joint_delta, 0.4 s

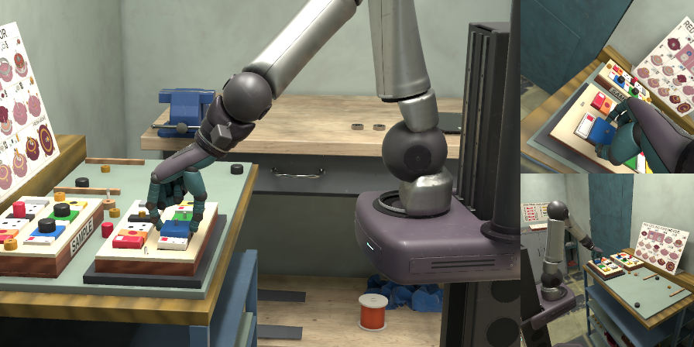R joints 11 13 37 117 -58 34 80, 490 125 83, 0 0 -100, 98 -21 0, 24, tips 15 20 124, 15 73 125, 7 45 63, -10 43 56, -22 42 51. Torso joints 624. Base. Camera 509 1387 547, -12 -95 -29, -99 12 0

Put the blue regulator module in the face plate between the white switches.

R494505494505484496517485t501515497i502485497m500500500r500500500l500500500 B500500500
